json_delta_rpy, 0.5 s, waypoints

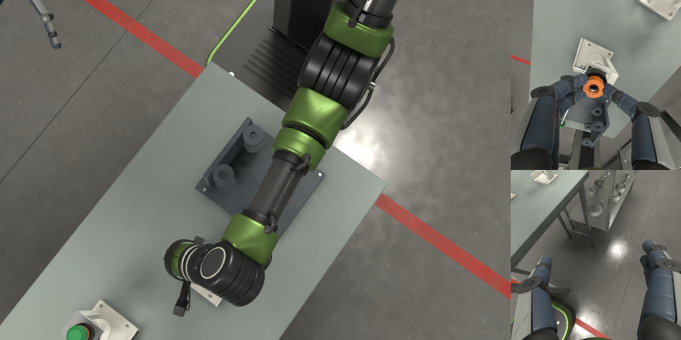R 546 -338 141, 70 36 -61, 47 -88 2, 126, tips 0 -75 146, 12 74 147, -12 74 147. L 698 239 189, 0 0 -100, 30 -95 0, 19, tips 0 17 144, 12 -19 146, -12 -19 146. Base. Camera 690 358 1309, -17 -12 -98, -59 81 0

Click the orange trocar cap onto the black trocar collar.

{"right": {"position": {"x": 0.9, "y": 0.0, "z": -0.5}, "rotation": {"roll": -0.1, "pitch": 0.0, "yaw": 0.0}}, "left": {"position": {"x": -0.5, "y": -0.2, "z": -7.0}, "rotation": {"roll": -0.1, "pitch": 0.1, "yaw": 0.0}, "grip": 0.03, "thumb": {"thumb_x": 0.0, "thumb_y": -25.7, "thumb_z": -12.9}, "index": {"index_x": 0.0, "index_y": 21.9, "index_z": -8.8}, "middle": {"middle_x": 0.0, "middle_y": 21.3, "middle_z": -8.3}}, "base": {"forward": 0.1, "left": -0.1, "turn_left": 0.0}}
